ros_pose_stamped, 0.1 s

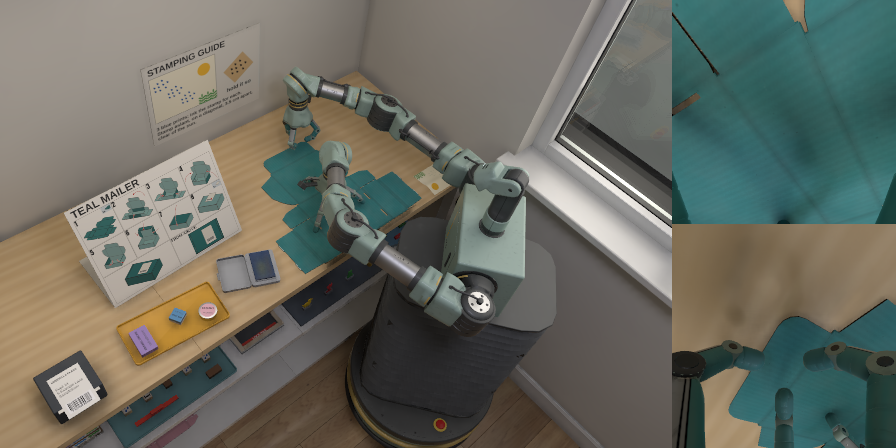R 613 -383 885, -8 7 -99, -79 60 10, 40, tips 0 -28 133, 24 14 132, -24 14 132. L 464 -174 844, -1 0 -100, 79 -62 -1, 142, tips 0 109 127, 96 -56 128, -96 -56 128. Base. Camera 360 1044 2360, 3 -61 -79, -97 -20 11
right_pose: {position: {x: 0.6131, y: -0.3828, z: 0.8851}, orientation: {x: 0.444, y: -0.894, z: -0.048, w: 0.020}}
right_gripper: {position: 0.0400}
right_thumb: {thumb_x: 0.0000, thumb_y: -0.0282, thumb_z: 0.1330}
right_index: {index_x: 0.0243, index_y: 0.0140, index_z: 0.1324}
right_middle: {middle_x: -0.0240, middle_y: 0.0141, middle_z: 0.1322}
left_pose: {position: {x: 0.4636, y: -0.1743, z: 0.8444}, orientation: {x: -0.899, y: -0.437, z: 0.002, w: 0.002}}
left_gripper: {position: 0.1421}
left_thumb: {thumb_x: 0.0000, thumb_y: 0.1090, thumb_z: 0.1269}
left_index: {index_x: 0.0962, index_y: -0.0558, index_z: 0.1277}
left_middle: {middle_x: -0.0956, middle_y: -0.0559, middle_z: 0.1281}
base: {forward: 0.0000, left: 0.0000, turn_left: 0.000}

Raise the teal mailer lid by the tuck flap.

right_pose: {position: {x: 0.6153, y: -0.3837, z: 0.8812}, orientation: {x: 0.444, y: -0.894, z: -0.049, w: 0.022}}
right_thumb: {thumb_x: 0.0000, thumb_y: -0.0275, thumb_z: 0.1333}
right_index: {index_x: 0.0247, index_y: 0.0135, index_z: 0.1324}
right_middle: {middle_x: -0.0240, middle_y: 0.0143, middle_z: 0.1324}
left_pose: {position: {x: 0.4681, y: -0.1759, z: 0.8212}, orientation: {x: -0.899, y: -0.438, z: 0.003, w: 0.004}}
left_thumb: {thumb_x: 0.0000, thumb_y: 0.1063, thumb_z: 0.1296}
left_index: {index_x: 0.0901, index_y: -0.0458, index_z: 0.1348}
left_middle: {middle_x: -0.0914, middle_y: -0.0448, middle_z: 0.1342}
base: {forward: 0.0000, left: -0.0002, turn_left: 0.000}
